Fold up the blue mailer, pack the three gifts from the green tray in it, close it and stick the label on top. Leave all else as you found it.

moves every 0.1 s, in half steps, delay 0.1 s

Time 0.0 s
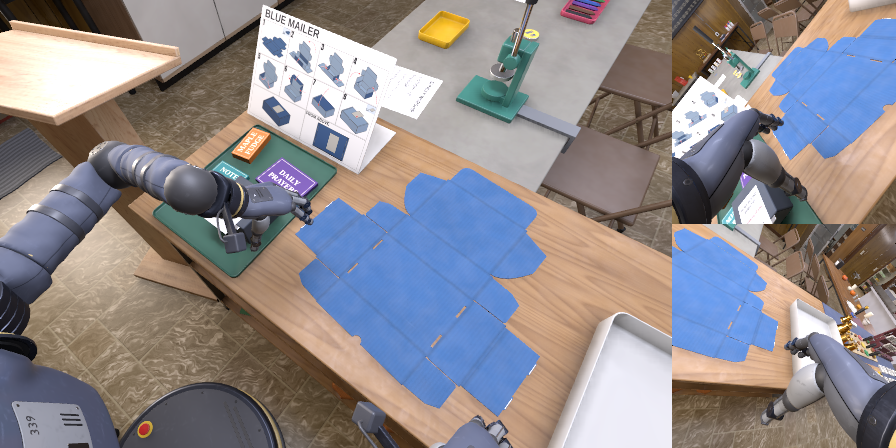C558 R535654253500600500584500554096t515488623i521606624m504606625r487607622l472604602e500640168 L468657343500600500416500447096t515512623i521394624m504394625r488393622l472396602e385639372

hold
B500500496
B500500485
B500500470
R500500496 L502500496 B500500455
R500500494 B500500443
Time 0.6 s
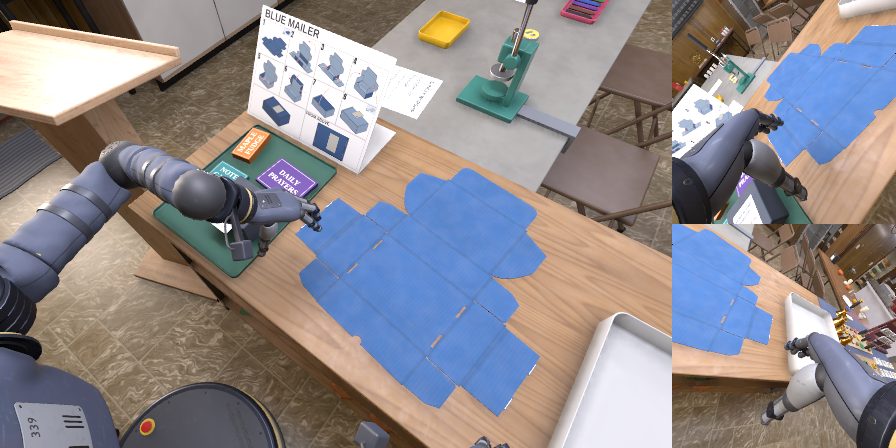C558 R536654244500600500587500549096t515488623i521606624m504606625r487607622l472604602e497640163 L473657338500600500413500451096t515512623i521394624m504394625r487393622l472396602e390639371

L502500496 B500500434
R500500498 B500500428
R500500498 B500500426
B500500426
B500500430
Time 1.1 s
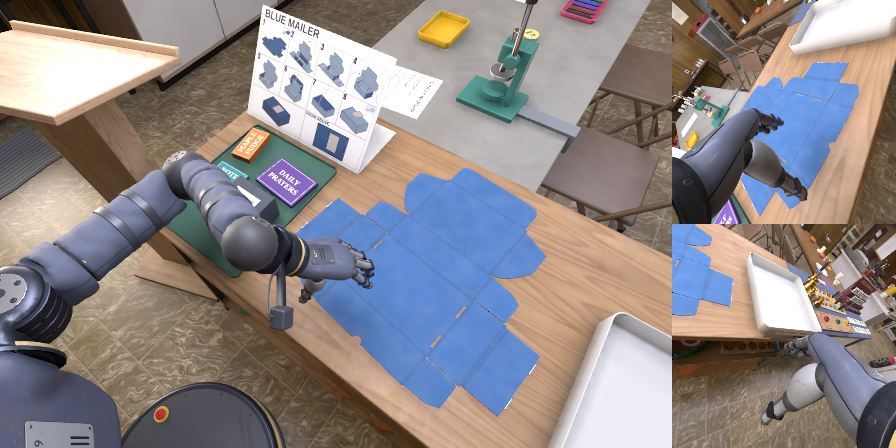C558 R532654199500600500597500522096t515488623i521606624m504606625r487607622l472604602e470640131 L498657307500600500403500478096t515512623i521394624m504394625r488393622l472396602e430639362

B500500437
B500500447
B500500459
R500498504 B500500473
L498500504 B500500488
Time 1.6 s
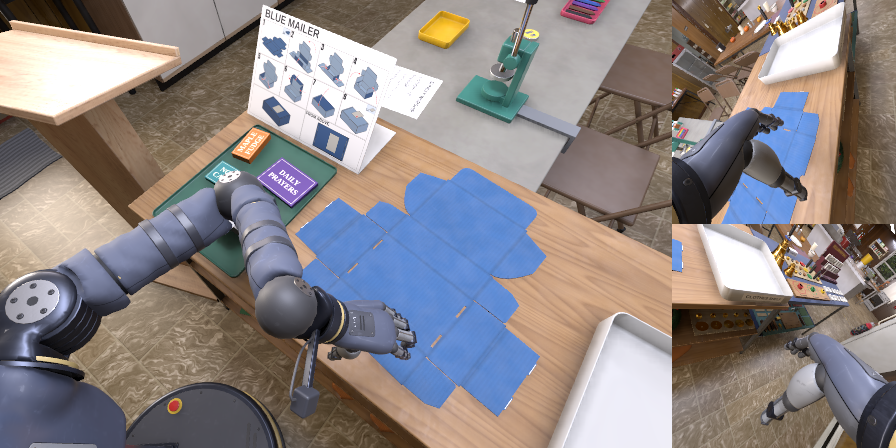C558 R523654172500600500600500505096t515488623i521606624m504606625r487607622l472604602e450640116 L509657284500600500400500496096t515512623i521394624m504394625r488393622l472396602e452639350

R502500506 B506500498
B517500501
B531500501
B543500500
B553500500
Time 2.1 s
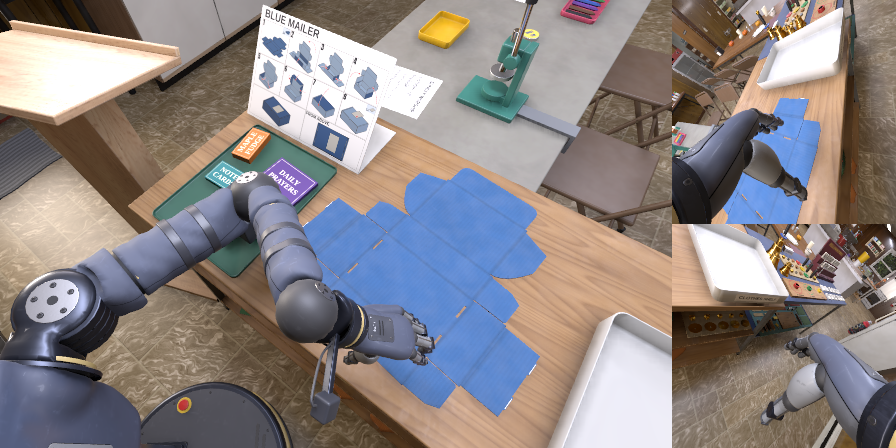C558 R534654173500600500600500504096t515488623i521606624m504606625r487607622l472604602e461640117 L520656284500600500400500496096t515512623i521394624m504394625r488393622l472396602e464639351

B560500499
B564500499
B564500499
B562500499
B556500499
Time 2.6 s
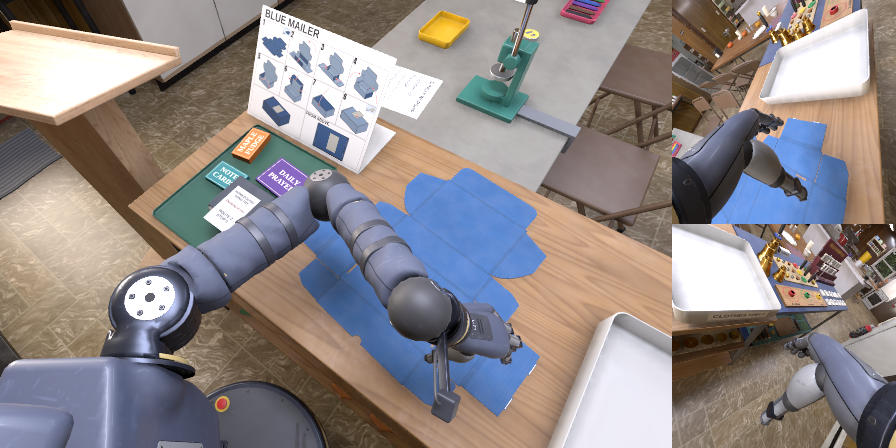C558 R567654174500600500600500504096t515488623i521606624m504606625r487607622l472604602e494640118 L554657285500600500400500496096t515512623i521394624m504394625r487393622l472396602e497640352

B548500499
B536500499
B524500500
B511500500
B502500505
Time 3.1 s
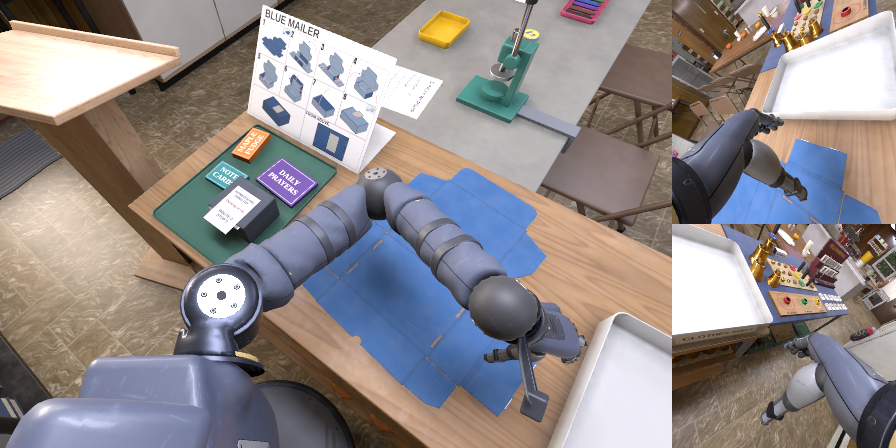C558 R585655174499600500600501504096t515488623i521606624m504606625r487607622l472604602e510640118 L572657285500600500400500496096t515512623i521394624m504394625r488393622l472396602e514639352

B499500515
B499500529
R502500504 L502500504 B500500541
L502502506 B500500551
R500498504 B500500560
